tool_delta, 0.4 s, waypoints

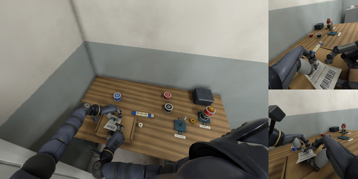R -119 691 283, -22 54 81, 81 -37 46, 34, tips 15 19 124, 23 68 126, 6 68 125, -10 41 64, -22 39 57. L -109 715 356, 38 91 -18, -75 18 -63, 8, tips 16 -37 123, 24 -61 125, 6 -58 124, -10 -40 66, -21 -39 59. Base. Head -24 50. Camera 803, 0 77 64, 100 0 0

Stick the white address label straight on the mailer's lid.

R501499499500500500499t501501501i500500500m500500500r500500502l501500503 L498503505499500500515t498510502i500500500m500490505r500500500l500500500 B500500500
